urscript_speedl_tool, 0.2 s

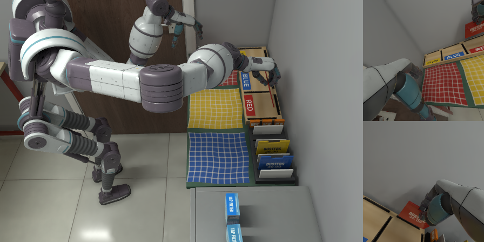R 298 948 951, 35 94 0, 94 -35 -3, 0, tips 21 46 153, 30 66 155, 6 67 154. L -46 923 1239, 0 100 0, -91 0 -41, 119, tips 21 14 152, 30 -130 154, 6 -130 154. Base. Camera 1125, -6 78 62, 100 8 0

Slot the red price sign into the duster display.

speedl(in_tool([-0.001, 0.005, 0.008, 0.00, 0.00, 0.00]), a=5) # right
rq_move(255) # right
set_thumb([0.000, 0.000, 0.000]) # right
set_index([0.000, 0.000, 0.000]) # right
set_middle([0.000, 0.000, 0.000]) # right
speedl(in_tool([0.000, 0.000, 0.000, 0.00, 0.00, 0.00]), a=5) # left
rq_move(0) # left
set_thumb([0.000, 0.000, 0.000]) # left
set_index([0.000, 0.000, 0.000]) # left
set_middle([0.000, 0.000, 0.000]) # left
set_base([0.000, 0.000, 0.00])
